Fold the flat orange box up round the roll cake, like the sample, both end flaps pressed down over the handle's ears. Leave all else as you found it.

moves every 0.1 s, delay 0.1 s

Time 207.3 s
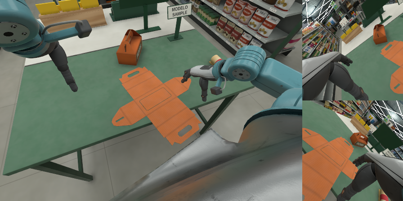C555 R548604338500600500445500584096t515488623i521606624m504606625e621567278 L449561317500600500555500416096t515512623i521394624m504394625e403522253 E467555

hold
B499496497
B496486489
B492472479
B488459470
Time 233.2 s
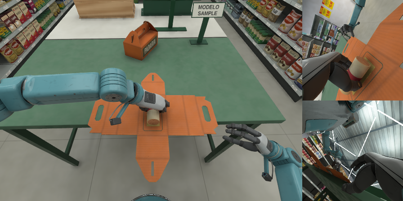C552 R574613300413523544474403501055t515512625i521581625m504582625e592604224 L507607323500594534400500501039t515481624i520428625m504427625e413555294 E500553

L500500500500500500500
hold
L500500500
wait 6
Lt500495499i500503499m500502499
Lt500501500i500499500m500499500
hold
Lt500501500i500498500m500498500
Lt500502500i500498500m500498500
Lt500503500i500497500m500497500
Lt500509500i500490500m500492500
Lt500509500i500488500m500489500
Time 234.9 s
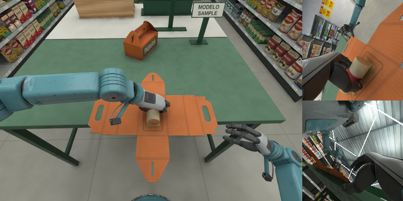C552 R574613300413524544474403501055t515512625i521581625m504582625e592604224 L507607323500594534400500501046t515485625i521425625m503424625e413555294 E500553

hold
hold
Lm501499500
Lt501500500
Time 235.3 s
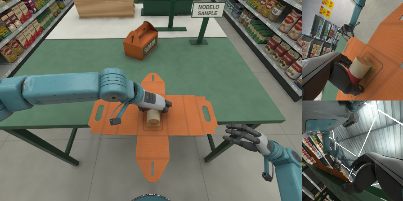C552 R574613300413524544474403501055t515512625i521581625m504582625e592604224 L507607323500594534400500501066t515494625i521413625m504413625e413555294 E500553

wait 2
L500490500t500497500i500503500m500503500
L500479500t500495500i500504500m500505500
L500470500i500504500
L498469499499500499500t500499500i500501500m500501500
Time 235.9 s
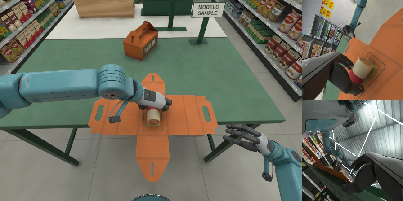C552 R574613300413524544474403501055t515512625i521581625m504582625e592604224 L507603323500594534400500501061t515491625i521415625m504416625e412553294 E500553

L490474497498500495500t500495500i500504500m500502500
L480481494497499491500t500499500i500501500m500501500
L469489490495499487500t500495500i500503500m500502500
L463493488494499484500t500501500i501500500m499500500
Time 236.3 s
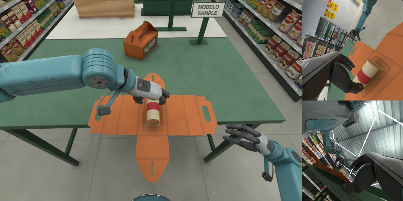C552 R574613300413524544474403501055t515512625i521581625m504582625e592604224 L503592321506594532400507500054t516487625i521419625m504418625e406548292 E500553

L461495487493498482500
L461495487493498482500
L461495487493498482500i500499500
L460496487493498483500m501500500
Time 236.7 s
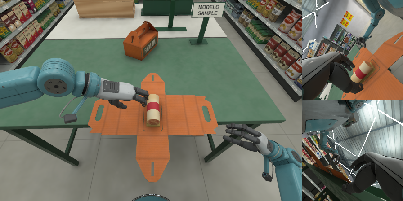C552 R574613300413524544474403501055t515512625i521581625m504582625e592604224 L488589316529593524405531497054t515488625i521419626m504419625e386550275 E500553

L461497487493499483500
L462498487493499482500
L462500486494498482500
L464502486495498483500
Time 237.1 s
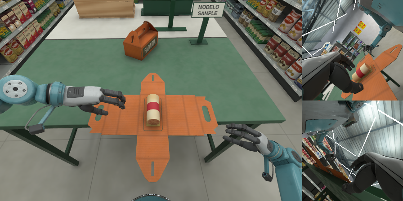C552 R574613300413524544474403501055t515512625i521581625m504582625e592604224 L472587310551584516416553490054t515488625i521418626m504418625e375551255 E500553

L472503489499499487500
L482503492502499491500
L487504493504498493500e498506482
L488504493504498494500e500514479
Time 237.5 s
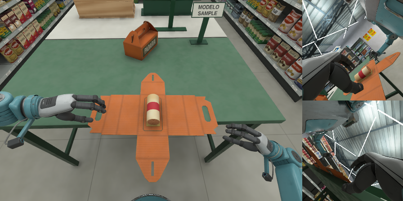C552 R574613300413524544474403501055t515512625i521581625m504582625e592604224 L460588305566573515428568486055t515488625i521418626m504418625e371549243 E500553

L486504492504498494500e502518477
L482506491505498493500e504521472
L478509489506497491500e507525468
L476511487507496490500e510527465
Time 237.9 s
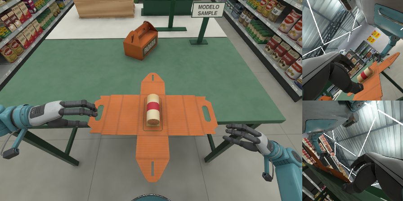C552 R574613300413524544474403501055t515512625i521581625m504582625e592604224 L455589303572566522435575489055t515488625i521418626m504418625e372556233 E500553

L472514485509496489500e516534463
L469517484510495487500e525541462
L472521485509495486500e532546469
L479524489508496486500e537547481
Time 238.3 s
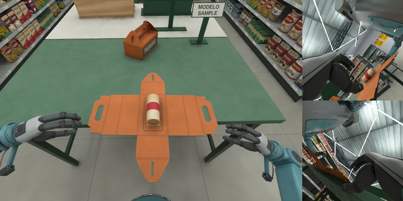C552 R574613300413524544474403501055t515512625i521581625m504582625e592604224 L443594297580549534449586495055t515488625i521418626m505418625e378570217 E500553

L489530496505498487500e539546497
L497534502502499488500e539543510
L503533505500500490500e535536516
L506527506500501492500e529527517
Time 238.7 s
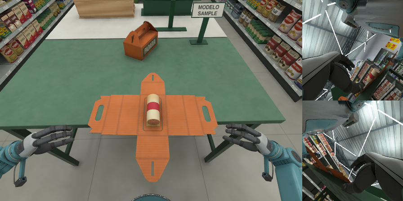C552 R574613300413524544474403501055t515512625i521581625m504582625e592604224 L437606295586530541467594501055t515488625i521418626m505418625e394589214 E500553

L505516504500501495500e517515511
Le506505504
hold
hold
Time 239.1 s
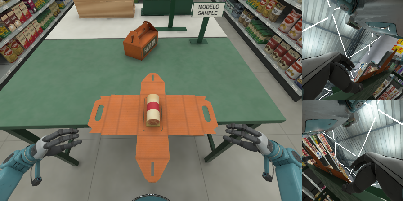C552 R574612300413524544474403501055t515512625i521581625m504582625e592604223 L439612296588523541475597501055t515488625i521418626m505418625e402596218 E500553

hold
R494500503t500505500i500495500m500495500 L507500503t500495500i500505500m500505500e507504500
R487500506 L514500506e515509502
R483500508i500495500m500495500 L517500508i500505500m500505500e519512503
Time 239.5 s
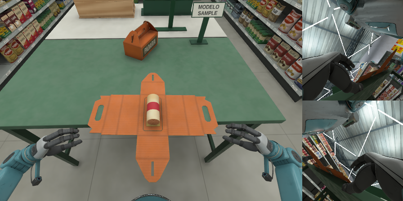C552 R573613300413524544474403501054t515513625i521581625m504581625e591604224 L440612296588523541474597501053t515487625i521419626m505419625e403597219 E500553

R483500508t500504500i500495500m500495500 L516500508t500496500i500505500m500505500e519511503
R485500507t500504500i500495500m500495500 L515500507t500496500i500505500m500505500
R487500507t500504500i500495500m500495500 L514500506t500496500i500506500m500505500
R488500506t500505500i500495500m500495500 L513500505t500496500i500506500m500505500
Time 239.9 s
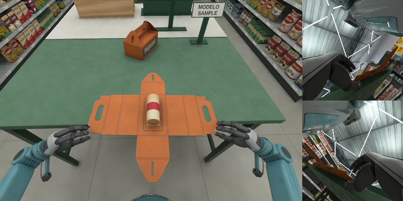C552 R566613303413524544474403501041t516518625i521574625m504574625e588606225 L447612300588523541474597501041t516482625i521426626m505426625e410601220 E500553

R488500506t500505500i500495500m500495500 L512500506t499496500i500506500m500505500
R488500505t499505500i500495500m500495500 L512500506t499495500i500506500m500505500
R489500505t499505500i500495500m500495500 L511500505t500495500i500506500m500505500
R493500503t500505500i500495500m500495500 L507500503t500495500i500506500m499505500
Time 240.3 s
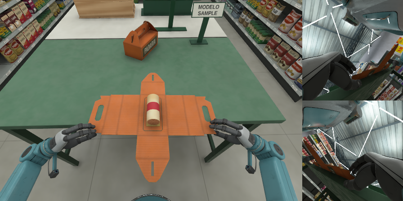C552 R561613306413524544474403501030t516523625i521568625m504568625e585606226 L452613302588523541474597501029t515477625i521433626m505432625e413602221 E500553

Rt500506500i500495500m500495500 Lt500495500i500506500m499505500
Rt500506500i500495500m500495500 Lt500495500i500506500m500505500
Rt500506500i500495500m500495500 Lt500494500i500506500m500505500
Rt500506500i500495500m500494500 Lt500495500i500506500m500505500
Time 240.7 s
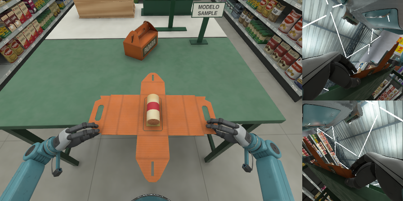C552 R559613307413524544474403501018t515530625i521562625m504562626e584607226 L454613303588523541474597501017t515471625i521440626m504438625e414603222 E500553

Rt500506500i500495500m500494500 Lt500494500i500506500m500505500
Rt500506500i500495500m500494500 Lt500494500i500506500m500505500
Rt500506500i500494500m500494500 Lt500494500i500502500m500505500
Rt500506500i500494500m500495500 Lt500494500i500501499m500505500
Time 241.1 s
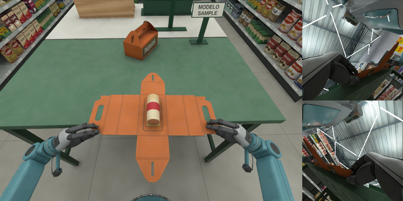C552 R559613307413524544474403501004t515537625i521556626m504555626e584607226 L454612303588523541474597501005t515465625i521446626m504444626e414603222 E500553

Rt500503499i500497499m500499499 Lt500494500
Rt501512495i499492496m500496497 Lt501491496i499510496m500502498
Rt502521490i498486492m500493495 L500500500t502482492i498517494m501505496
Rt503525488i498483491m500492496 Lt503475488i498522491m501508495
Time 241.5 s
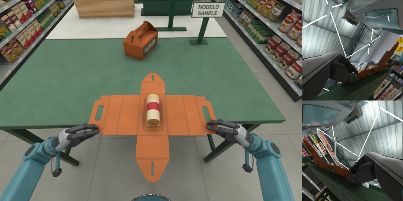C552 R559612307413523544474403501000t515539625i522554627m504553625e584607226 L454613303588523541474597501000t515461625i521446626m504448626e414603222 E500553

R500495500500500497500 L500495500500500503500
R500486501500500493500t503524489i500482492m501492496 L501486500500500508500
R498477502500500488500 L502478501500499512500i499519491m500506497
R496472502500500485500t503524489 L504472502500499515500
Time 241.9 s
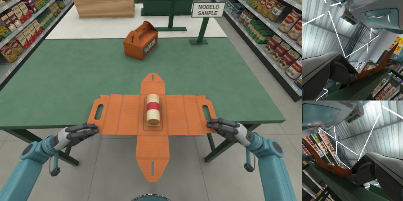C552 R559610307414527543470405501000t515541624i518553625m504552625e585606225 L454610303587528540470595501000t515461624i520449626m505449624e412602220 E500553

R494472505500500484500 L507472505500500516500
R492474510500500484500 L508473510500500517500e473484506
R491477516500500484500 L509476515501500516500
R491480519500500485500 L509480519501500515500
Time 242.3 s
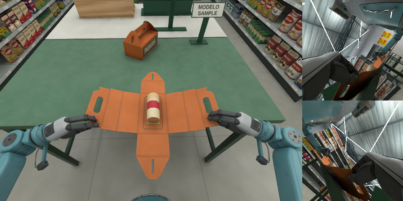C552 R557600309423547543449414501000t515541624i517552625m504552625e591604224 L456600305578547541449586500000t516461624i522450626m504449624e403597219 E500553

R491482521500500487500 L509483522500500513500
R491483523500500488500 L510484522500500512500
R491485523500500488500 L510485522501500512500
R490486523500501488500 L510485523501500512500
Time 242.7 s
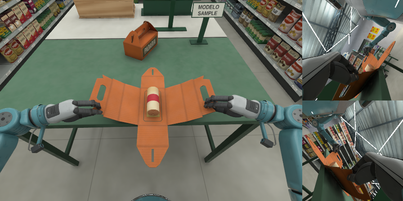C552 R553593318434561543432426501000t515541624i517552625m504552625e598601234 L460593314567562541432574501000t516461624i522450626m504449624e395591230 E500553

R489486521500501487500t502524489 L511486521500500513500
R488487518500500485500 L512487517500500516500
R486487513500500482500 L515487512500500518500
R482487508500500481500 L518487508501500519500
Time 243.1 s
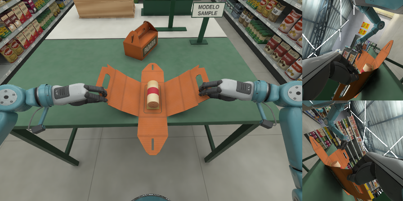C552 R549587327447573543419441501000t514541624i517552625m504552625e603596246 L464588322554574541419558501000t516461624i522450626m504449624e390584244 E500553

R478488505500500483500 L522488504501500517500
R474490502500500486500 L525490502500500514500
R474494501500500490500 L526493501499500510500
R477498501499500494500 L523497501500500506500
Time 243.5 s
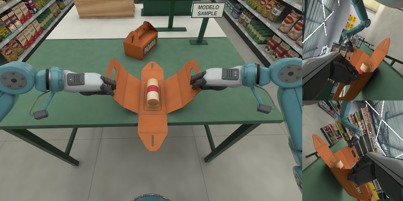C552 R542582329467584543407463501000t514541624i517552624m504552625e605589259 L472582325534584542407537502000t515461624i522450625m504449624e390577259 E500553

R484500501499500497500 L516500500500500503500
hold
R497501500 L503501500
hold
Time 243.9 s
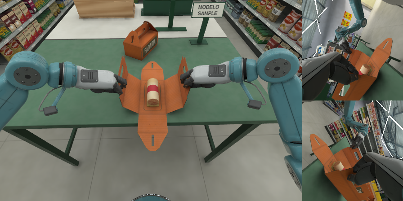C552 R536581329473586543405470502000t513541624i517552625m504554625e603588264 L478581325528586542405530501000t514460624i522450625m504447625e394577265 E500553

Rt503524489m500489495
hold
Rt502518493i503486494m501492496 L501501500t503481492i498513494m500507496
R497500501499500502500t501506498i501496498m501497498 L504500500500501498500t501493498i499504498m500502499
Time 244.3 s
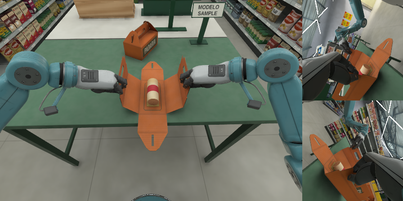C552 R535581329473586543405470502000t513541624i517552625m503554626e603588264 L478581325528586542405531501000t514460624i522450625m504447625e394577265 E500553

R494499501498501504500t500499500i499501500m501500500 L507498499500502497500t500501500i499499500m500499500
R492497501496503506500t500499500m500501500 L509496499501503495500t500501500i499499500
R491496502495504507500t500499500i499502500m501502500 L511494500501503494500t501502500i500498500m500499500
R490495502495504508500t500499500i499503500m501502499 L512494500501504494500t501502500i500498500m500498500
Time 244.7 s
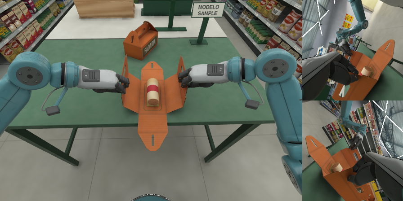C552 R533580329470586541406465505000t513539624i517553625m504555626e601589264 L481580324533585542406534504000t514462624i522448626m504445626e395578265 E500553

R489494502495504508500t501495500i499506500m500506499 L513493500501504493500t501505500i500493500m500494500
R489494503495504508500t502488499i500512500m500510499 L513493499501505493500t501511499i499485500m500489499
R489494503495504509500t503480499i502516500m500514500 L512494499500506493500t501518499i499484500m500487499
R490494502495504510500t503474499i502517501m500515500 L510495499500507493500t502524498i499482500m500483500
